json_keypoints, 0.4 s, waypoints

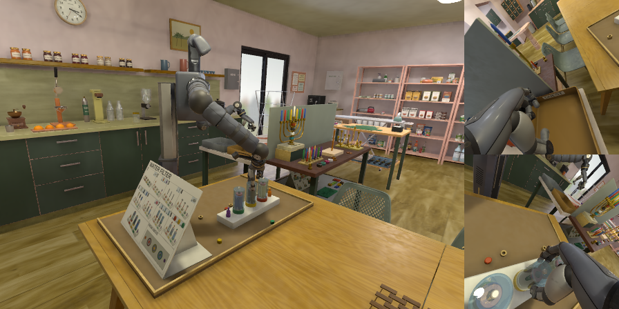R 316 -486 910, 0 0 -100, 14 99 0, 46, tips 14 16 124, 24 77 126, 7 76 125, -10 40 59, -21 40 54. L 460 320 1018, 0 0 -100, -86 51 0, 28, tips 16 -17 107, 16 -77 108, 6 -44 74, -10 -40 66, -21 -39 59. Base. Camera 55 -1550 1361, 14 95 -27, 99 -14 3
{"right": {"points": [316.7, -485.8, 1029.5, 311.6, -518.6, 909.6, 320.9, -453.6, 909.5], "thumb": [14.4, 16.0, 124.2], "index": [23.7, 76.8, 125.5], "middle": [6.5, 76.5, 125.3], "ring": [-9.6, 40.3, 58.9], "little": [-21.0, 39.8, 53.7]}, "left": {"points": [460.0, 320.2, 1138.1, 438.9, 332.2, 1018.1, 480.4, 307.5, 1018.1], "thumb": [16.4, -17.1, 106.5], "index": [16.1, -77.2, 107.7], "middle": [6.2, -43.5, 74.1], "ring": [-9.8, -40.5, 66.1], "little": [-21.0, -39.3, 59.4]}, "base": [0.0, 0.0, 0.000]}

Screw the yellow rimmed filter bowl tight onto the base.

{"right": {"points": [315.2, -485.9, 1029.5, 305.1, -519.5, 909.7, 326.0, -453.5, 909.4], "thumb": [14.9, 13.3, 124.4], "index": [23.6, 79.2, 125.9], "middle": [5.6, 78.7, 125.6], "ring": [-9.7, 40.4, 59.0], "little": [-21.0, 39.8, 54.7]}, "left": {"points": [460.5, 320.4, 1137.7, 439.4, 332.3, 1017.8, 480.8, 307.7, 1017.7], "thumb": [16.4, -16.7, 106.3], "index": [15.9, -76.5, 107.4], "middle": [6.3, -43.5, 73.6], "ring": [-9.8, -40.6, 65.6], "little": [-20.7, -39.3, 59.3]}, "base": [0.1, 0.0, 0.000]}
